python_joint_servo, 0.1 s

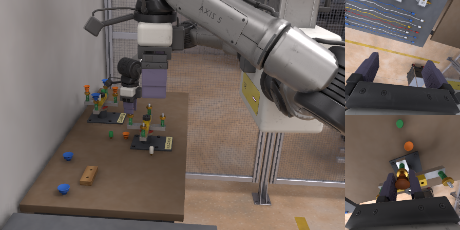R joints 84 62 -102 107 -99 74 63, 478 -343 1004, 0 -1 -100, -26 -97 1, 28. L joints 154 71 -123 106 116 -113 34, 381 440 1387, 0 0 -100, 0 -100 0, 94. Torso joints 442. Base. Camera 379 1058 1592, -5 -92 -40, -100 4 4
right.servo_j([1.458, 1.076, -1.780, 1.875, -1.727, 1.300, 1.093])
right.gripper.move(0.028)
left.servo_j([2.684, 1.245, -2.139, 1.843, 2.024, -1.964, 0.591])
left.gripper.move(0.094)
torso.move(0.442)
base.move(0.000, 0.000, 0.000)

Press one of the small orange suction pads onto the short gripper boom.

right.servo_j([1.460, 1.077, -1.775, 1.875, -1.716, 1.302, 1.088])
right.gripper.move(0.038)
left.servo_j([2.684, 1.246, -2.140, 1.844, 2.024, -1.964, 0.591])
